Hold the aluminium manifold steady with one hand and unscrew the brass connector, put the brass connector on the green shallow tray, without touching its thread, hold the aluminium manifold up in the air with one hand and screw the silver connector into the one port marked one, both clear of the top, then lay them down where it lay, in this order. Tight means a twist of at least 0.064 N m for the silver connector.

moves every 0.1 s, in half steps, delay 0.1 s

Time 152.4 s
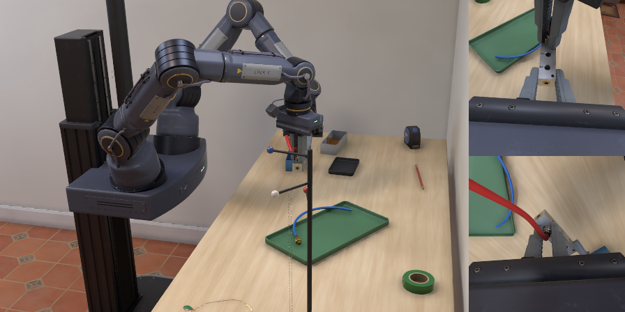C522 R535654616500600500432500574012e463580588 L537657629482552417402500521024e506573718

R497498500499498498510
R497498500499498498508
hold
hold
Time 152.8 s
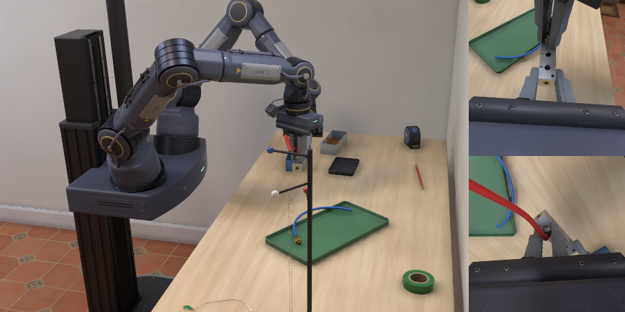C522 R535654616501600500433501574012e462580589 L537657629482552417402500521024e506573718

R498500501500492500500
R498500501500456500500
R498498501500418500500e507520483
R498498501500398500500
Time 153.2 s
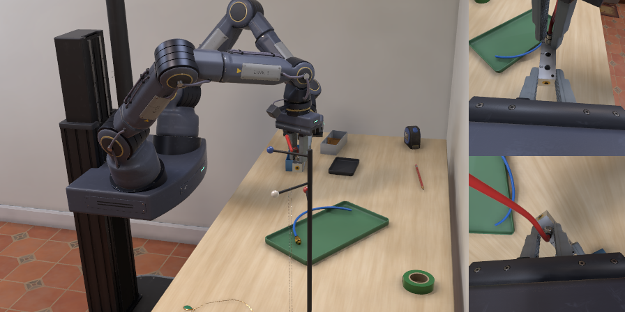C522 R535654616501600500424501565020e463580588 L537657630482552417402500521024e506573718

R498500501500396500500
R498498501498396501500e508524482
R497498503498396501500
R498500501500398500500
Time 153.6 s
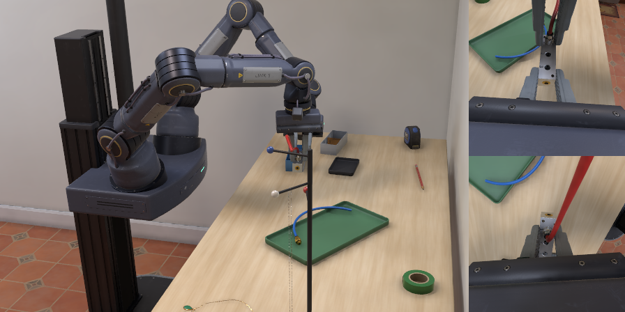C522 R535654616501600500400501494020e464585584 L537657630482552417402500521024e506573718

R498500501499396498500e507526483
R497500500499394498500
R497498500498396501500
R498498501498394501500e511526488
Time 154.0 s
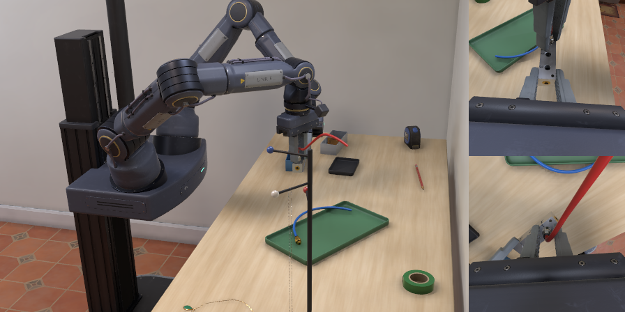C522 R535654616501600500432501427020e464589581 L537657630482552417402500521024e506573718

R500498503500396500500
R498500501500394500500e509528486
R497498500497396500500
R498498501499396498500e509524489
